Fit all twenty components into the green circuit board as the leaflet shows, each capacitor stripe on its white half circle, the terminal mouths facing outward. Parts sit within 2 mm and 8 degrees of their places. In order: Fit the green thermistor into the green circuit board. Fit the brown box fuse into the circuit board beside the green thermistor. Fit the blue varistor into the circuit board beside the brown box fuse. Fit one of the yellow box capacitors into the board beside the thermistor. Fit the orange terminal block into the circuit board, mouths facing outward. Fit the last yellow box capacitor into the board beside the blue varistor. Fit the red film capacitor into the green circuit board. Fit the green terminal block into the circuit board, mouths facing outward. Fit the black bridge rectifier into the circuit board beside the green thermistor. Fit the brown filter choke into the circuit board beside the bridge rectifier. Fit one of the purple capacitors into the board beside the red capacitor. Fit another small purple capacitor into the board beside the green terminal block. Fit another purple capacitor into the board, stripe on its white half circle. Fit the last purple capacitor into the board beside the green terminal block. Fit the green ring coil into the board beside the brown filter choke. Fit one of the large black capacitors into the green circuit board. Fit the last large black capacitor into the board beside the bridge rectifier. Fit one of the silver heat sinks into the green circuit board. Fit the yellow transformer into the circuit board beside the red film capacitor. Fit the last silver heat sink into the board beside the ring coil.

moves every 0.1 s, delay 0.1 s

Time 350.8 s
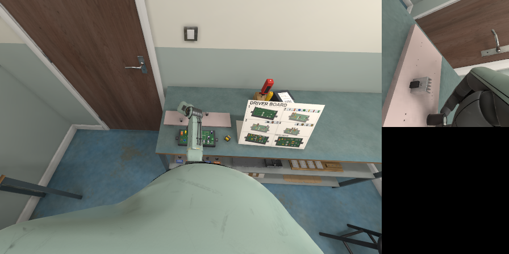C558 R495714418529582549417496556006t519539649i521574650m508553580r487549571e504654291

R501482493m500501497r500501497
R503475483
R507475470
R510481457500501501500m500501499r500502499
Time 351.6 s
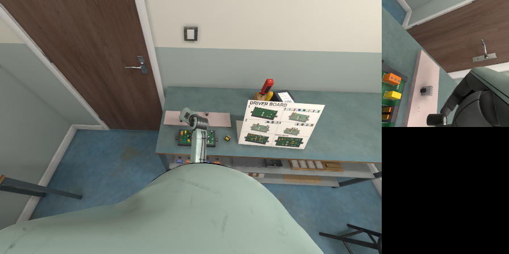C558 R501700389529582549418494557007t519539649i521575650m508554576r487552567e505664265

R512505448500501501500
R508513462
R506518476499501500500
R503517489
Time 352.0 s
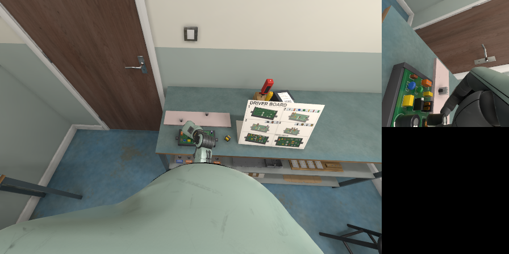C558 R506704369528582550419493558007t519539649i521575650m508554576r487552567e503666244

R501512498
R500506500
hold
hold
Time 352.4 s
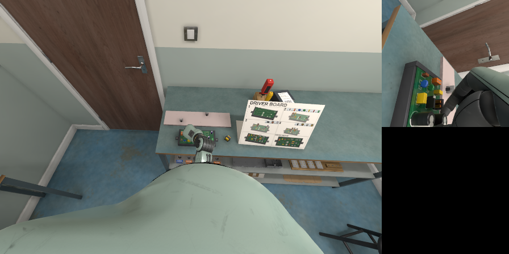C558 R506708367529582549419494558007t519539649i521575650m508554576r487552567e503666240

hold
R500502500501501500500
hold
hold
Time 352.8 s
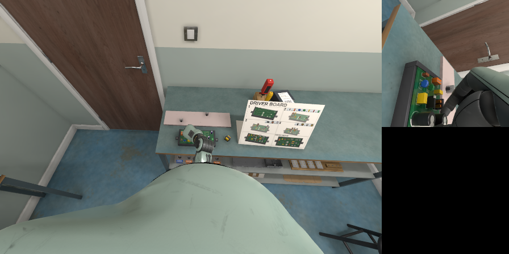C558 R506708367529582549419493559007t519539649i521575650m508554576r487552567e503666240

R500500500
R500501500
R500503500
R500503500
hold
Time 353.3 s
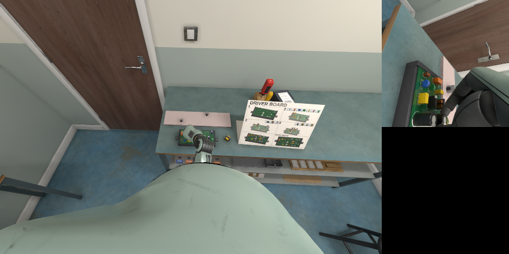C558 R506709367529582549419493559007t519539649i521575650m508554576r487552567e503666240

hold
R500502500
R500503500
hold
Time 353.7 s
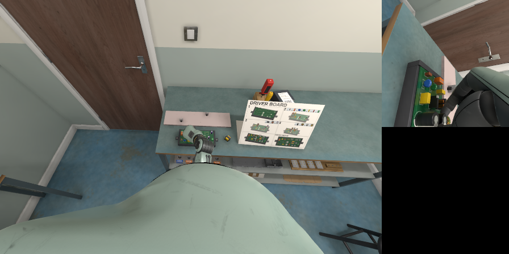C558 R506710367529582549419493559007t519539649i521575650m508554576r487552567e503666240

hold
R500501500t501505499i501495499
Rt501500500i500499500
Rt500499500i500501500
hold
R500501500t500499500i500501500
Rt500499500i500501500
Rt500496500i499504500
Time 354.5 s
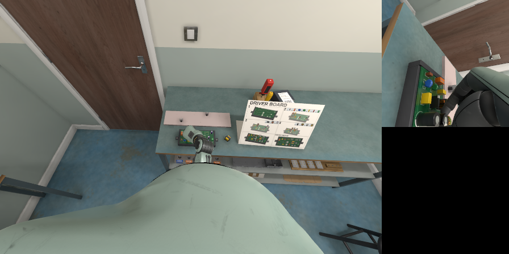C558 R506710367529582549419493559009t519537649i521576651m508554576r487552567e503666240

hold
Ri500502500m500498503r500499503
Rm500499504r500499506
Rt501500500m500499509r500499506
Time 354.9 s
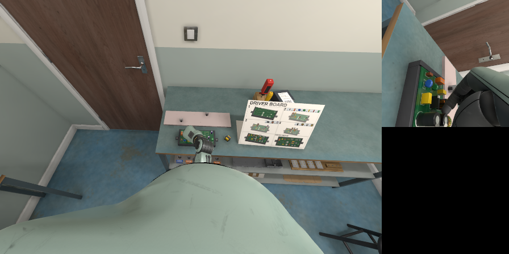C558 R506710367529582549419493559014t519533649i520580651m508553577r487551569e503666240

Rm500501506r500499507
R500496500m500500504r500499506
R500488500m500500503r500498505
R497484505499497501500m500500503
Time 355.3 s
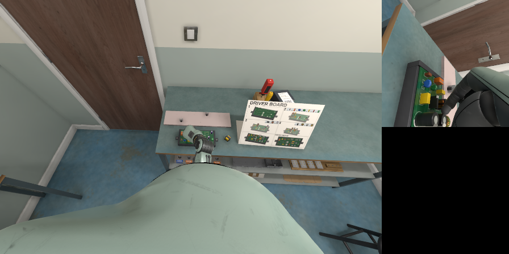C558 R506710367529582549419493559014t519533649i521580651m508553584r487550577e503666240

R492485515496493502500
R487489526493490502500m500500503r500500501
R482495535491487503500
R480498538491485503500m500500502
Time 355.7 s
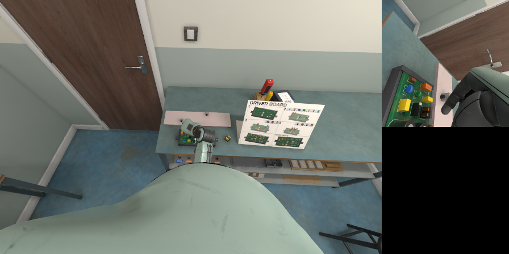C558 R501703375521586546413495549014t520533649i521580651m508553588r487549579e504666251

R480499538491484502500
R480499536491485502500m500500501
R481499533491486502500
R482499531492487501500
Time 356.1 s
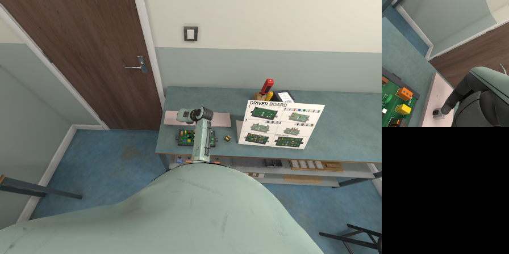C558 R493704390510592539405498531014t520533649i521580651m508553589r487549580e508660278

R484501529493488500500
R486504525493490500500
R490507519495493500500
R494509511498495500500
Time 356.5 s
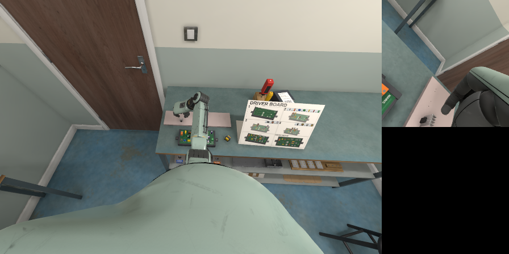C558 R485705403503596528401500511014t520533649i521580651m508553589r487549580e508648301

R497507505
R499503501500500500500
hold
hold
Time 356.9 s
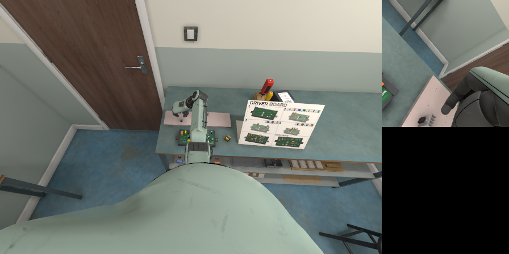C558 R483708405503596526400500508014t520533649i521580651m508553589r487549580e507644307

hold
R500502499t500497500i499502499
R500504498500500501500
R500505498
R500506499
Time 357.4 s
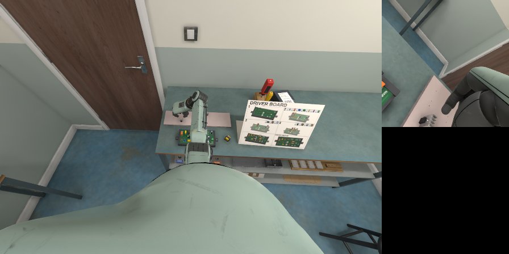C558 R483709405502596526400500508016t519531649i520581650m508553590r487549580e508644307

R500508500
R500509500
R500508499
R500506500
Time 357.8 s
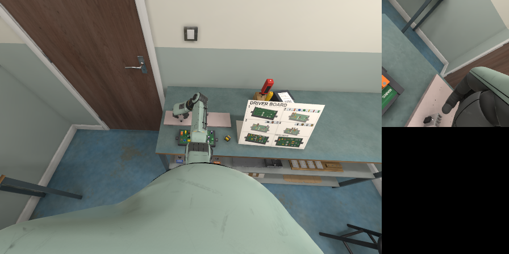C558 R483712405502597526400500509018t519530649i520582650m508553590r487549580e508644307

R500504500
hold
hold
Rt500503500
Rt500506500i500496501
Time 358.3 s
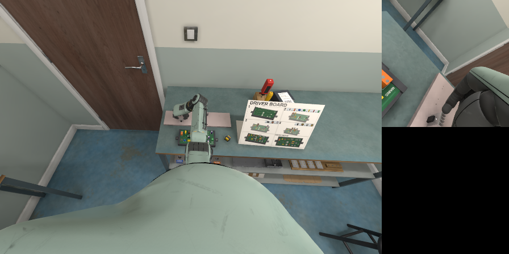C558 R483714404502596526400500509018t519530649i520582650m508553590r487549580e508644307

Rt500506500
Rt500505500i501495500
Rt500505500i501494500
Rt500502500i501493500
